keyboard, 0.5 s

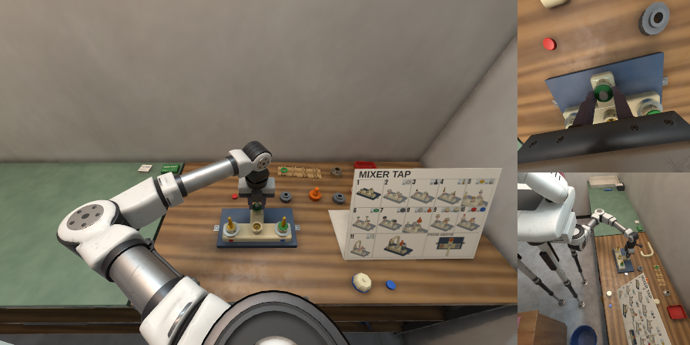R -6 558 402, 0 100 0, 100 0 0, 31. Base. Head 11 45. Camera 1445, 0 70 71, 100 0 0

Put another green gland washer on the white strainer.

> f1 z11
